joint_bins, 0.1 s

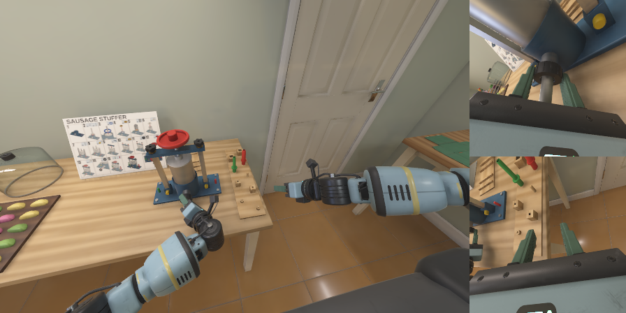R joints 115 66 -123 118 24 -30 91, 525 -283 873, 67 28 -69, 14 -96 -26, 44. L joints 57 8 -69 79 -42 -89 27, 585 98 816, 87 44 -23, 0 -46 -89, 45. Torso joints 442. Base. Head -12 40. Camera 177 -18 1364, 75 -16 -64, -21 -98 0

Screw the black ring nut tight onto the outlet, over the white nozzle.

128 128 128 128 128 128 128 102 128 128 128 128 128 128 128 130 128 128 128 128 128 128
